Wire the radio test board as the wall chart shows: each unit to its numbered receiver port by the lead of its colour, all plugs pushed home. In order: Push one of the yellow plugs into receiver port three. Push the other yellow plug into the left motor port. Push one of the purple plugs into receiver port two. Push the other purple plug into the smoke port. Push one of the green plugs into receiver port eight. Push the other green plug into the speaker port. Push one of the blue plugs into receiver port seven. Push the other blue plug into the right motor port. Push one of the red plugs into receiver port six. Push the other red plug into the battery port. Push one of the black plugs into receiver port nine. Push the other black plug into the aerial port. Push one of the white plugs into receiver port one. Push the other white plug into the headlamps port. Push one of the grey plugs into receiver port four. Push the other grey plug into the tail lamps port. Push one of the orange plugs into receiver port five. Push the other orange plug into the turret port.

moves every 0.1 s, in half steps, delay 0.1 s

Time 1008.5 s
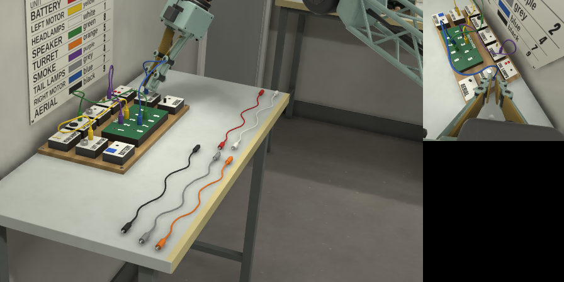C527 R473687700458586471442499581010e575593629

R503496500
hold
hold
R500500500500500500500
hold
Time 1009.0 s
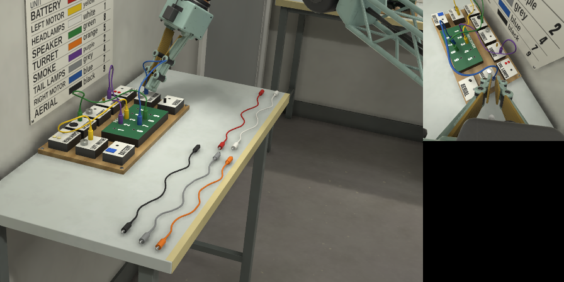C527 R473687700459587471442500581010e575593629

hold
hold
R500500500500500500510
R500500500500500500508
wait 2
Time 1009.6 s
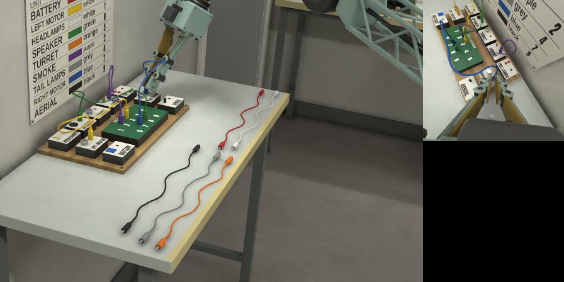C527 R473687700459587471442500581018e575593629

R506492503
R514474509
R525448515
R534426523500498497500
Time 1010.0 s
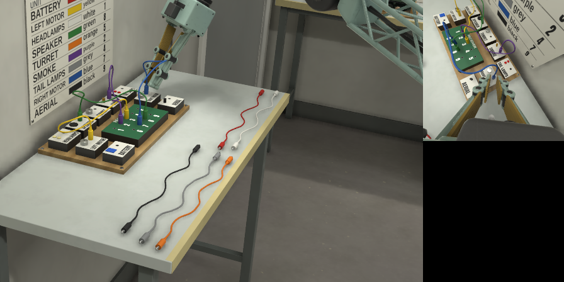C527 R476681701459587471442499581018e577591630

R545414529506494489500
R559418530518484475500
R571432525527476464504
R578458518533474459500
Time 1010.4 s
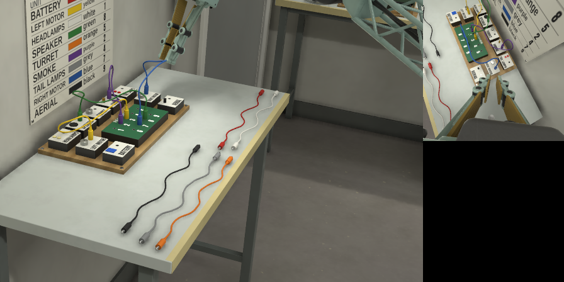C527 R488664708473594479434498575020e578587629

R584482515536474459500
R583490511539474462500
R577496511539476465500
R575498508537478466500
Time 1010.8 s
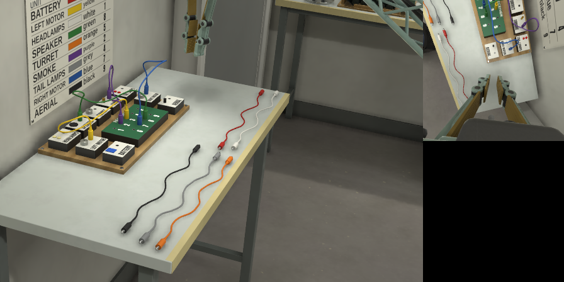C527 R505662711498600500422499562022e578564617

R579500509540478469500
R580504508541476471500
R585506507542476472500
R586516508541478474500
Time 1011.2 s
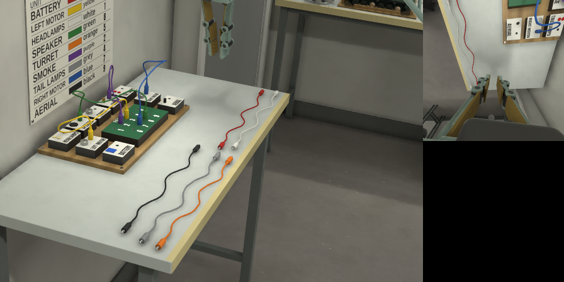C527 R522663713514595528413499548022e581543604

R583524508539480478500
R573530506535482482500
R568534506532484485500
R561546507525486488500
